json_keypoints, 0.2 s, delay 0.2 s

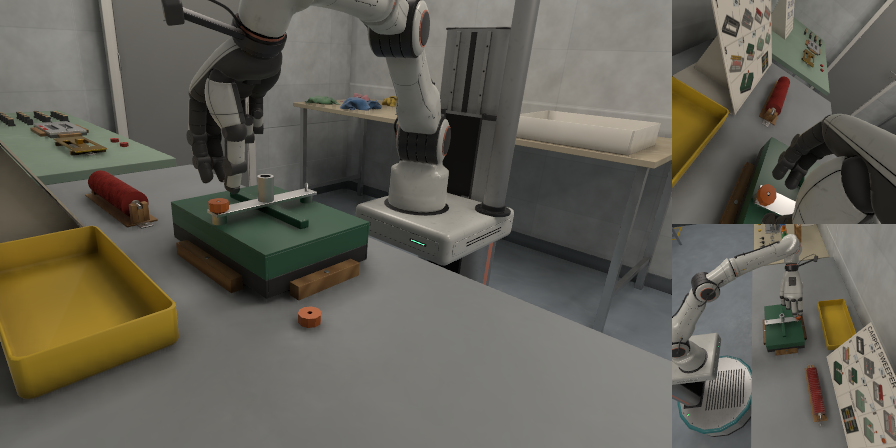R 693 111 974, 1 1 -100, -13 -99 -1, 43, tips 21 34 177, 34 99 178, 9 98 178, -14 57 94, -30 56 84. Camera 1016 686 1145, -65 -67 -35, -73 68 4
{"arm": {"points": [691.5, 109.7, 1094.3, 696.9, 141.6, 974.5, 688.5, 79.5, 974.0], "thumb": [21.1, 34.3, 176.9], "index": [33.7, 98.7, 177.6], "middle": [8.6, 97.8, 177.8], "ring": [-13.9, 56.9, 93.8], "little": [-30.1, 55.8, 84.4]}}

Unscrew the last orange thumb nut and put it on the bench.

{"arm": {"points": [692.1, 95.4, 1060.3, 700.7, 126.0, 940.5, 682.5, 66.2, 940.2], "thumb": [21.0, 34.1, 176.9], "index": [33.7, 98.8, 177.7], "ring": [-14.0, 57.4, 93.4], "little": [-29.6, 55.6, 83.8]}}
